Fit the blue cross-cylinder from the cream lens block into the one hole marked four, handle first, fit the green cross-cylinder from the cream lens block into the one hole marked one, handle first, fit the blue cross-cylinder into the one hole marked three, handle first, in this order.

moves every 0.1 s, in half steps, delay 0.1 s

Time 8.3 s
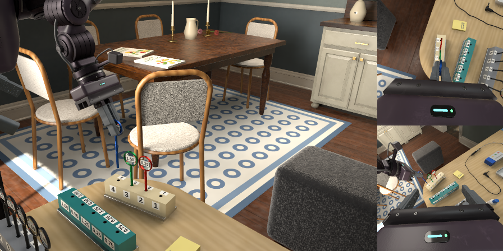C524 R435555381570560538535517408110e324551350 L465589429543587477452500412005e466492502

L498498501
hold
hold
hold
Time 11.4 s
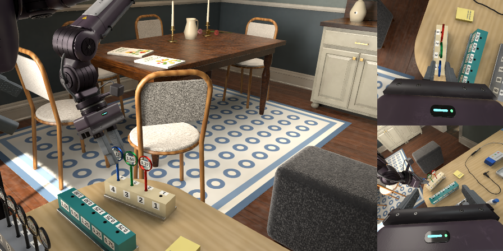C524 R435555381570560538535517408110e324551350 L465606429543587477452500412024e469504498

L500482500
L502464499500500500513
L511450500
L521444502500500500505
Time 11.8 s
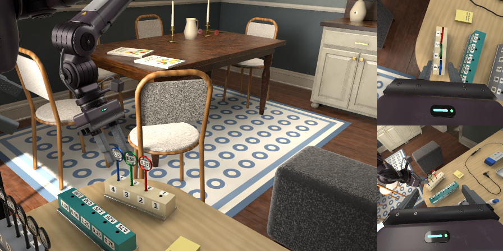C524 R435555381570560538535517408110e324551350 L465602429543587477452500412045e469502499

L523458503
L521476504
L512490501
L503496501
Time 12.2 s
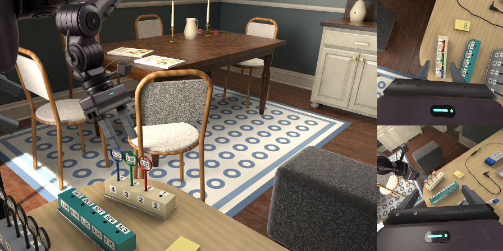C524 R435555381570560538535517408110e324551350 L471593429543587477452500412050e468498505

hold
hold
hold
L502516495500500500487
L504536485500500500477
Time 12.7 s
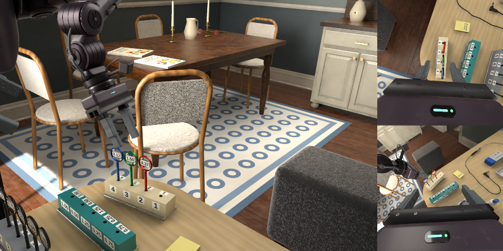C524 R435555381570560538535517408110e324551350 L471593429543587477452500412050e468498505

L510544482
L513542485499500498472
L513536490
L510528493e501510488
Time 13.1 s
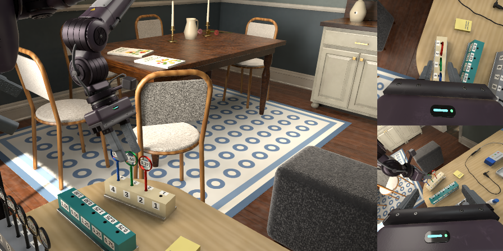C524 R435555381570560538535517408110e324551350 L474603425543587477452501412024e469504499

L505516498
hold
hold
L499498503500500500478
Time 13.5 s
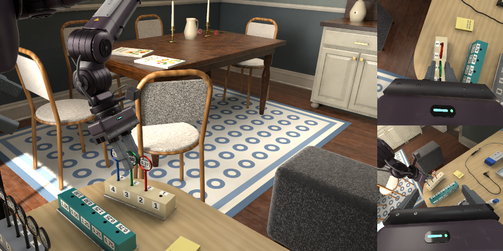C524 R435555381570560538535517408110e324551350 L475606424543587477452501412022e469505498

hold
hold
hold
hold
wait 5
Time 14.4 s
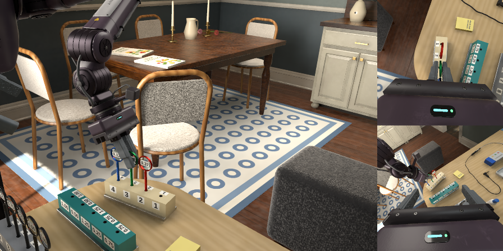C524 R435555381570560538535517408110e324551350 L475606424543587477452501412006e469505498

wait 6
L499498503
hold
hold
L499480503
L499460503
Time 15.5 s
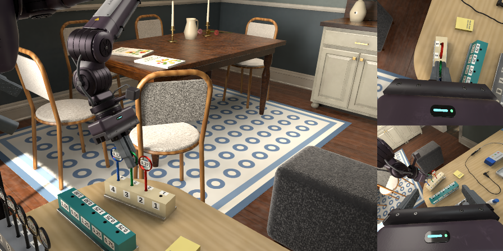C524 R435555381570560538535517408110e324551350 L475606424543587477452500412005e469505499

L497452503
L498446501
L498432501
L498416501
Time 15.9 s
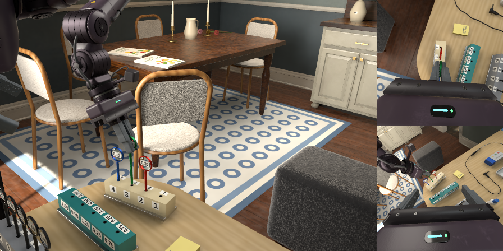C524 R435555381570560538535517408110e324551350 L475592424543587477452500412005e468498503

L498404501e485454520
L503400501e482452519
L518406492
L539422480
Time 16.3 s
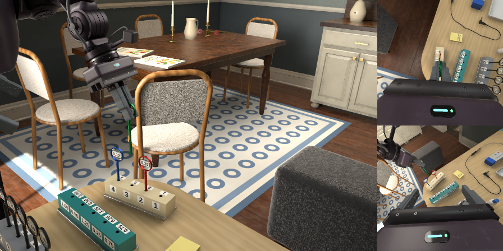C524 R435555381570560538535517408110e324551350 L476571423543587477452500412005e465489507

L563458465
L575496457
L562540467
L539574480e511530471
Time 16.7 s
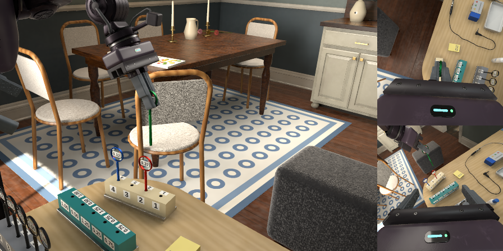C524 R435555381570560538535517408110e324551350 L491569415542588477452501412005e465490503

L518588492
L503584501
L497568503
L497544503
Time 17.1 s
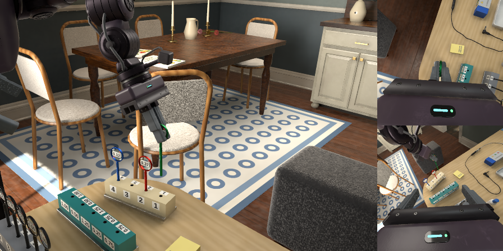C524 R435555381570560538535517408110e324551350 L493586414543587477452501412005e467496499

L499520503
hold
hold
hold
hold
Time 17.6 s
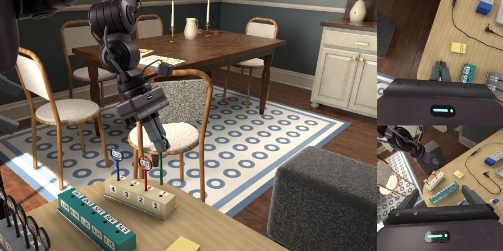C524 R435555381570560538535517408110e324551350 L493590414543587477452501412005e468499498

L497510503
L497520503
L499524503
L498524501
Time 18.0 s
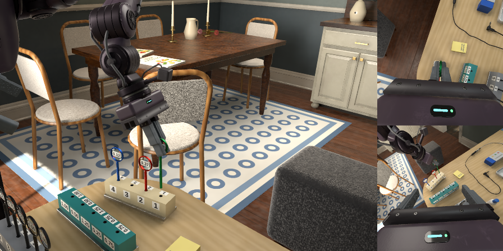C524 R435555381570560538535517408110e324551350 L493593414543587477452501412005e468500498

L498518501
L499514503
L499512503
L499512503
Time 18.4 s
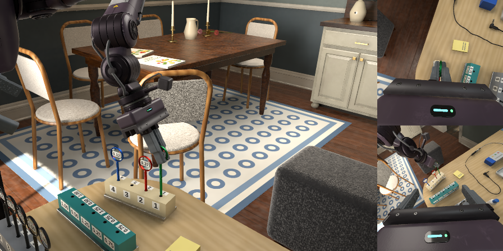C524 R435555381570560538535517408110e324551350 L493597414543587477452501412005e469503497

L498518501
L499526503
L499528503
L499526503e500510491
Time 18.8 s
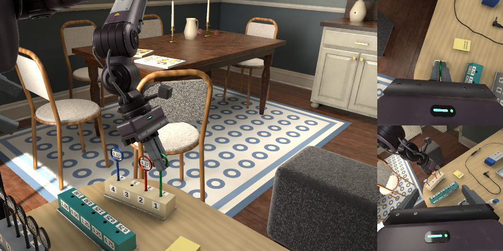C524 R435555381570560538535517408110e324551350 L493602414543587477452501412005e469505496

L499520503e500506489
L498512501500500500500
L496506502
hold
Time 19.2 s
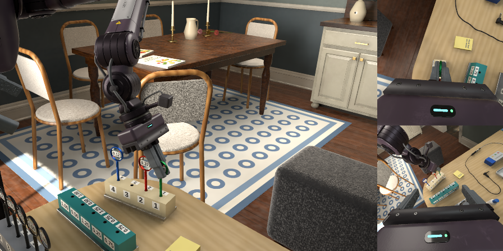C524 R435555381570560538535517408110e324551350 L493606414543587477452500412005e469507494

hold
hold
L499500503501500502519
hold
L499500503500500500500
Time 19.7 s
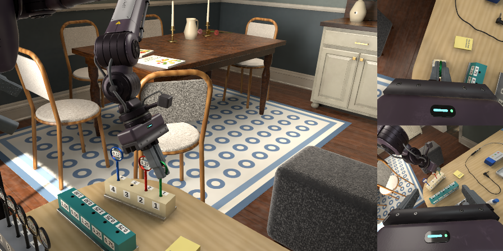C524 R435555381570560538535517408110e324551350 L493606414543587477452500412005e469507494

hold
hold
hold
L497496503500500500508
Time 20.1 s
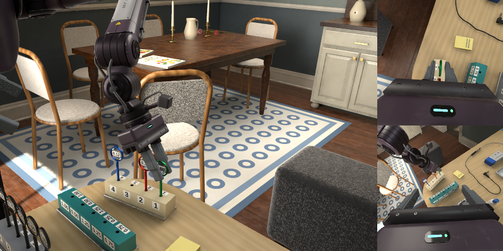C524 R435555381570560538535517408110e324551350 L493607414543587477452500412024e469507494

L488482508
L474466516500500500513
L455452527
L440448538500500500503
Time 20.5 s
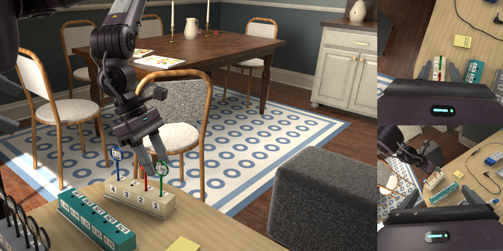C524 R435555381570560538535517408110e324551350 L489602417543587477452500412045e469505497

L427460546e496474530
L419478554e496482521
L422490555e498490514
L428494550500500500503e498490510
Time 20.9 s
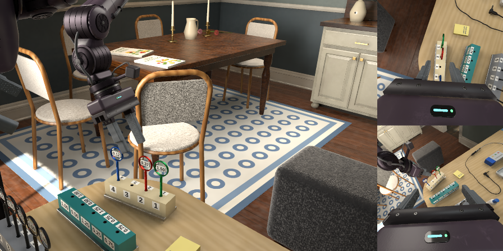C524 R435555381570560538535517408110e324551350 L473594427543587476452500413047e468499504

L446496540e497492503
L463496525e499498498
L482498513
L494500505
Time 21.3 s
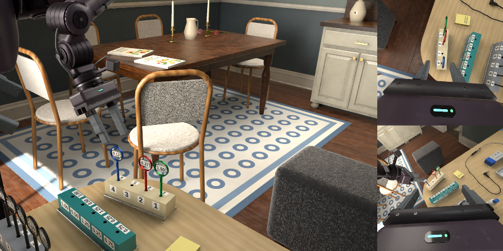C524 R435555381570560538535517408110e324551350 L462593434543587476452500413050e468498505

hold
hold
hold
L499516494500500500487
L502534484500500500477
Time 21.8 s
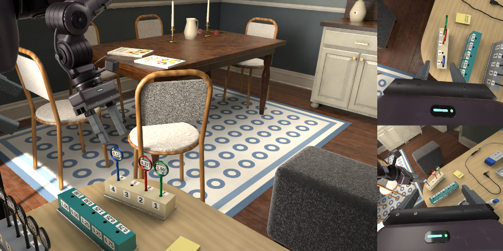C524 R435555382570560538535517408110e324551350 L462595434543587477452500413050e468499504

L507542481
L509544485500500500472
L511536491
L510526493
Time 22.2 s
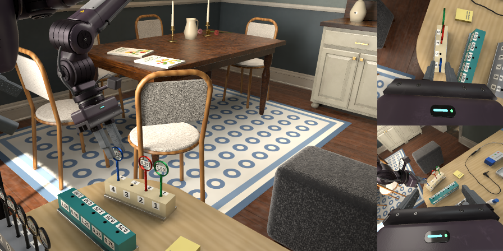C524 R435555381570560538535517408110e324551350 L464604430542588477452501412022e469503500

L505514498
hold
hold
L499498503500500500478
hold
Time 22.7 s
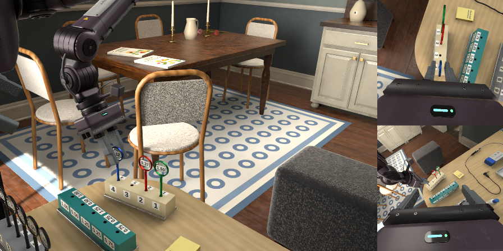C524 R435555381570560538535517408110e324551350 L465606429543587477452500412022e469505499

hold
hold
hold
hold
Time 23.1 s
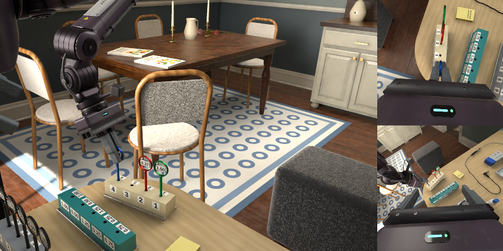C524 R435555381570560538535517408110e324551350 L465606429543587477452500412005e469505499

hold
hold
L498482501
L498462501
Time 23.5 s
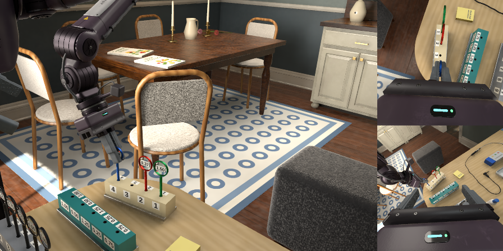C524 R435555381570560538535517408110e324551350 L465606429543587477452500412005e469505499

L496452502e495472509
L496448502e493470510
L498442501e492470512
L502438499e491470515
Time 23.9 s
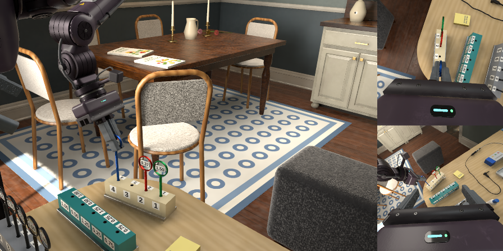C524 R435555381570560538535517408110e324551350 L465597429543587477451500413005e468500501

L513442494e493474514
L526454488
L537484481
L540512477
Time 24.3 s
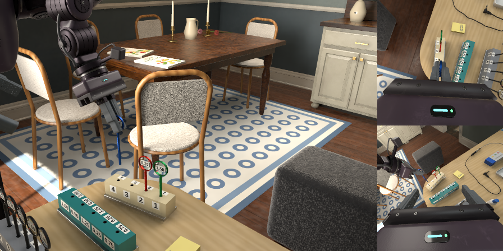C524 R435555381570560538535517408110e324551350 L468585428542588477452500412005e467494505

L528528485
L511528495
L501516502497500499500
L497504503
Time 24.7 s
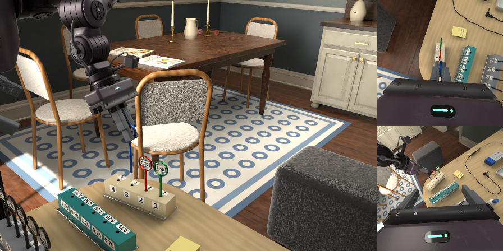C524 R436555381570560538535517408110e324551350 L475589424542588477452501412005e468497503

hold
hold
hold
hold
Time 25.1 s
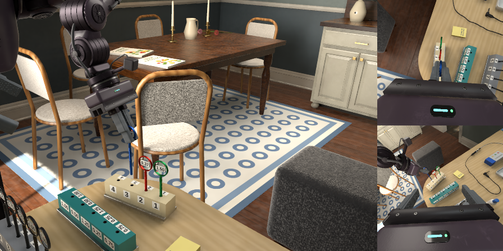C524 R435555381570560538535517408110e324551350 L474590424543587476452500412005e468498503

hold
L497508503
L497518503
L499522503
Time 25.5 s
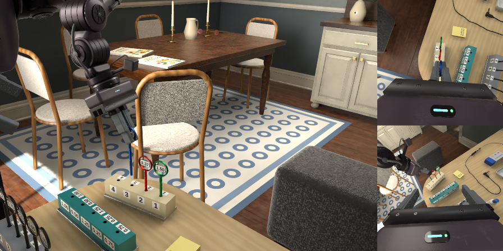C524 R435555381570560538535517408110e324551350 L474591424543587476452500412005e468498503

L499524503
L499520503
L499514503
L499512503
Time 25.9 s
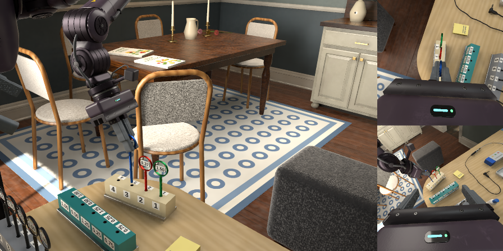C524 R435555381570560538535517408110e324551350 L474597424543587476452500412005e469501502

L499512503e499502487
L498518501
L498524501
L499528503
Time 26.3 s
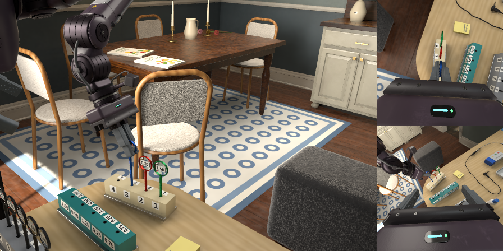C524 R435555381570560538535517408110e324551350 L474600424543587476452500412005e469503500

L499526503
L499520503
L497514503
L498506501
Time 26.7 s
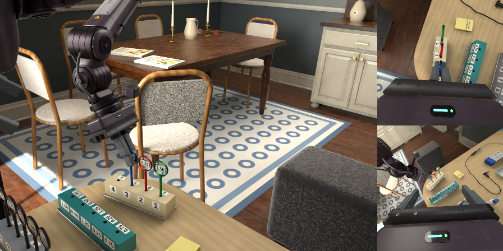C524 R435555381570560538535517408110e324551350 L475606424543587476452500412005e470505499

hold
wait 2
L499500503500500500519
hold
hold
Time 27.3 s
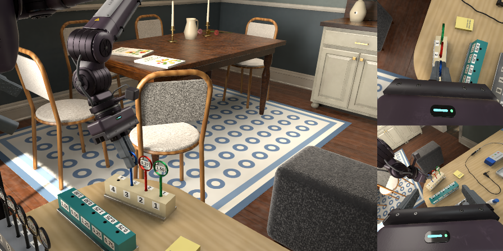C524 R435555381570560538535517408110e324551350 L474606424543587476452500412005e470506499

hold
hold
hold
L496490502500500500510
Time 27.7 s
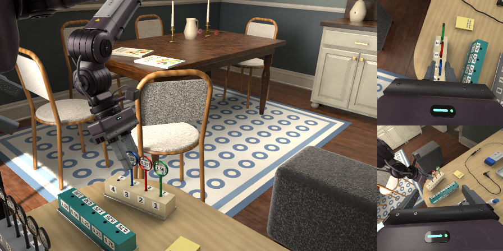C524 R435555381570560538535517408110e324551350 L474607424543587477452500412024e470506499

L492474506
L484452509500500500514
L479434512
L471424518500500500508e490458516
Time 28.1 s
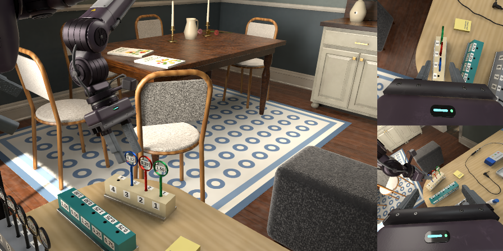C524 R435555381570560538535517408110e324551350 L472599425543587476452500413048e469503501

L462422522
L460426523500500500504
L462432522e480450509
L469446518e477448504
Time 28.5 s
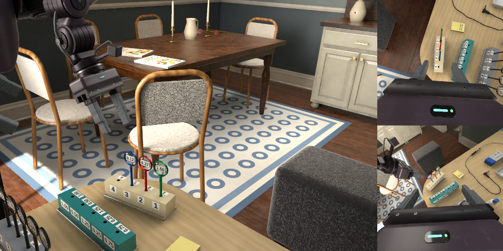C524 R435555381570560538535517408110e324551350 L464582430543587476451500413059e467494505

L478462514e484466503
L486478508
hold
L499498503
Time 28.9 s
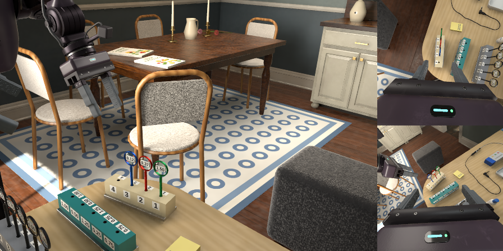C524 R435555381570560538535517408110e324551350 L460575432543587476451500413059e463486507

hold
hold
hold
hold
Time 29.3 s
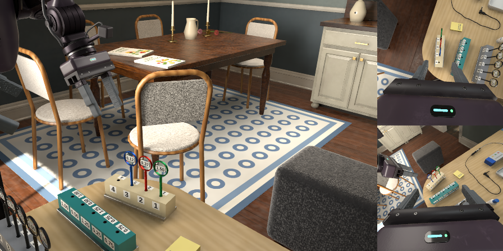C524 R435555381570560538535517408110e324551350 L460575432542587476451500413059e463486507

hold
hold
hold
hold
